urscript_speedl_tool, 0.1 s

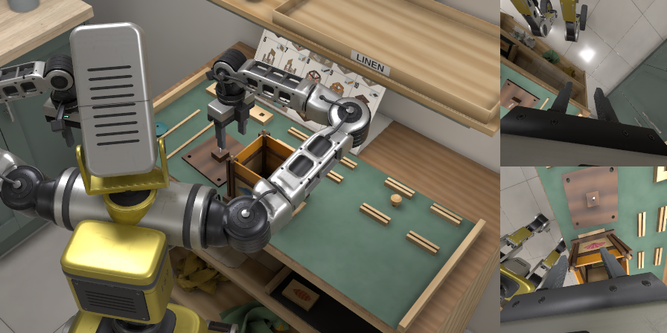R -46 1045 1086, -1 100 -2, 68 2 73, 60. L -401 1024 1042, 0 100 0, -96 0 28, 42. Base. Camera 1235, 0 73 69, 100 0 0

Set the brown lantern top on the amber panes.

speedl(in_tool([0.182, 0.088, 0.158, -0.04, -0.01, 0.06]), a=5) # right
rq_move(116) # right
speedl(in_tool([0.000, 0.000, 0.000, 0.00, 0.00, 0.00]), a=5) # left
rq_move(158) # left
set_base([0.000, 0.000, 0.00])
